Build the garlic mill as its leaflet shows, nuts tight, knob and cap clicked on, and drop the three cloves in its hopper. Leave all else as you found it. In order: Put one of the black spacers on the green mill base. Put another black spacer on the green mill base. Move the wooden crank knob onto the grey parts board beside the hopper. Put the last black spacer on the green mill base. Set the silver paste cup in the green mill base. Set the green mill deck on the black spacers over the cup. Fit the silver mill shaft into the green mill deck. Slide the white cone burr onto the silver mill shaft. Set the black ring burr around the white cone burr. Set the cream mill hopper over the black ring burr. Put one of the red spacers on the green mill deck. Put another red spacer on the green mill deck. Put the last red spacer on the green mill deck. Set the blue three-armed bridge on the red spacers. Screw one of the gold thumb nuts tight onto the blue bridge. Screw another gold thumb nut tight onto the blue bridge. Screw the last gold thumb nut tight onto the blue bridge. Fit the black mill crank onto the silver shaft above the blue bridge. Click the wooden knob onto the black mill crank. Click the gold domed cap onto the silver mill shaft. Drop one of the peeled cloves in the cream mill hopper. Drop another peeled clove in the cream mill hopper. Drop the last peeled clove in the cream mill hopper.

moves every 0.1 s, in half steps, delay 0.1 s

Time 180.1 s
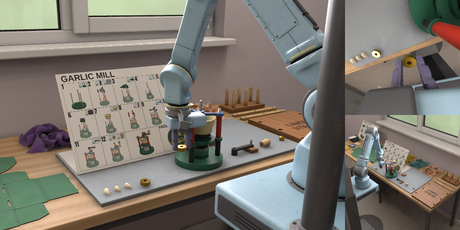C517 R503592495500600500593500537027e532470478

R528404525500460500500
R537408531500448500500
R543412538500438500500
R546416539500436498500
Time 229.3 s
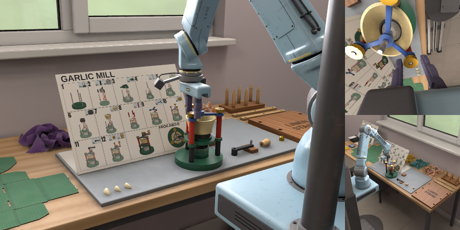C517 R512576515501600500555500416035e531465463

R491500486500388500500
R493500485498388500500
R497500484498392500500
R500500484500390502500
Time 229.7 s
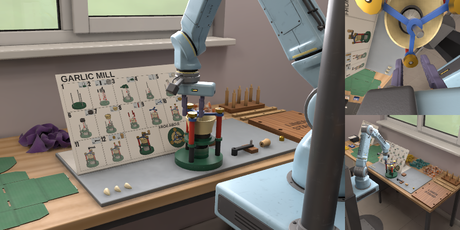C517 R510576512500600500599500485035e537463468

R504500483500392502500
R507500484500388500500
R510500488500390500500
R512500489500392500500
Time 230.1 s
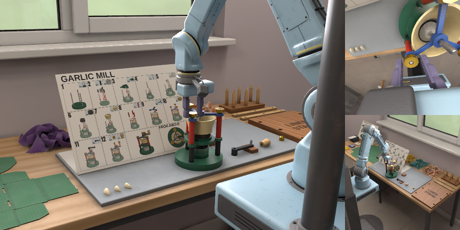C517 R511576509500600500578500562035e544461472

R514500491500388500500
R515500495500392500500
R516500498500392502500
R517498502500390502500
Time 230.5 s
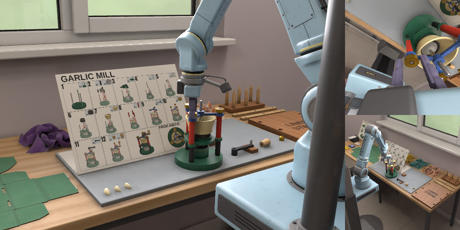C517 R514576507500600500507500600035e550460476

R515498505500390500500
R514500507500390500500e525502521
R513502512500388500500
R511500514500390500500
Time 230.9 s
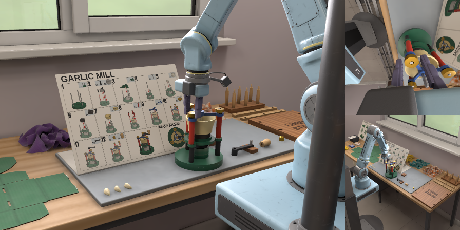C517 R517576508500600500430500571035e557460481

R507500515500392502500
R503500516500390502500
R500500516500396500500
R494500511500424500500
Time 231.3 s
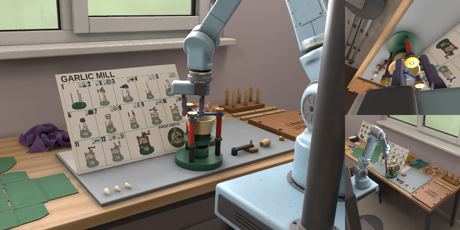C517 R518576512500600500400500497035e563461487

R493500504500460500487
R494500499500482500500
hold
hold
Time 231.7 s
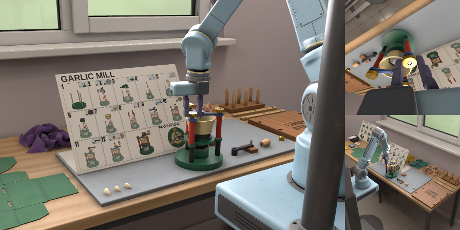C517 R517576512500600500405500469027e565463491

hold
R500502500500500500493
R500502500500500500504
hold
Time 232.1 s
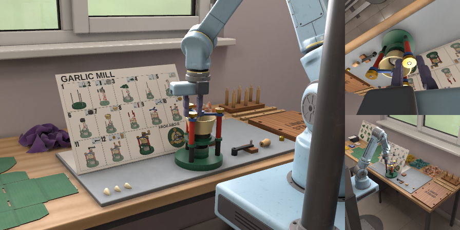C517 R517576512500600500405500469027e565463491

hold
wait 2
R501502496500548500500
R502502489498596500500
R499502488500618500500
